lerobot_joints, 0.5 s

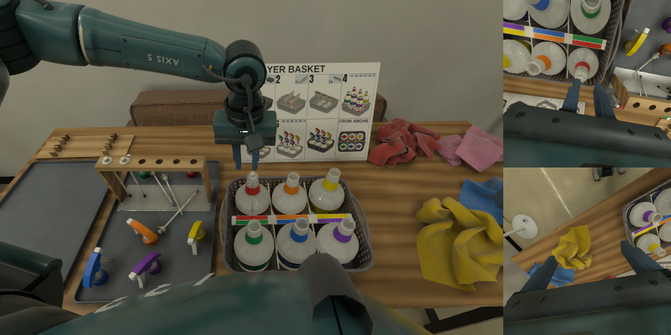R joints -18 123 23 120 -61 76 -142, 363 -315 1119, 0 0 -100, 0 100 0, 110. L joints 104 34 -110 105 -81 75 -99, 437 119 1006, 0 -1 -100, -21 98 -1, 24. Torso joints 451. Base. Head 15 48. Camera 105 20 1377, 65 17 -74, 26 -97 0
{"right_j1.pos": -17.9, "right_j2.pos": 123.4, "right_j3.pos": 23.1, "right_j4.pos": 119.9, "right_j5.pos": -61.1, "right_j6.pos": 76.3, "right_j7.pos": -141.6, "right_grip.pos": 100, "left_j1.pos": 104.4, "left_j2.pos": 33.6, "left_j3.pos": -110.0, "left_j4.pos": 105.3, "left_j5.pos": -81.3, "left_j6.pos": 75.3, "left_j7.pos": -99.4, "left_grip.pos": 22, "t1.pos": 450.7, "forward.pos": 0.0, "left.pos": 0.0, "turn_left.pos": 0.0, "pan.pos": 14.9, "tilt.pos": 48.0}

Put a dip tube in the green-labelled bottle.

{"right_j1.pos": -17.9, "right_j2.pos": 123.4, "right_j3.pos": 23.0, "right_j4.pos": 120.0, "right_j5.pos": -61.2, "right_j6.pos": 76.2, "right_j7.pos": -141.6, "right_grip.pos": 100, "left_j1.pos": 110.1, "left_j2.pos": 54.2, "left_j3.pos": -114.1, "left_j4.pos": 111.1, "left_j5.pos": -81.6, "left_j6.pos": 79.3, "left_j7.pos": -93.8, "left_grip.pos": 22, "t1.pos": 451.2, "forward.pos": 0.0, "left.pos": -0.2, "turn_left.pos": 0.0, "pan.pos": 14.9, "tilt.pos": 48.0}
